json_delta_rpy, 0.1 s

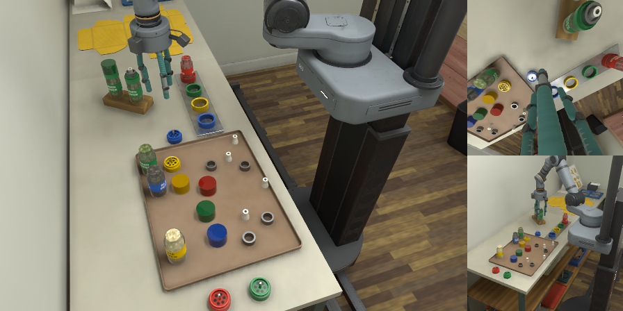R 523 -174 163, -1 -1 -100, 19 -98 0, 59. Base. Camera 588 718 766, -21 -67 -71, -95 31 0

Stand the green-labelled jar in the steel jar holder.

{"arm": {"position": {"x": 9.7, "y": 21.6, "z": -2.4}}}
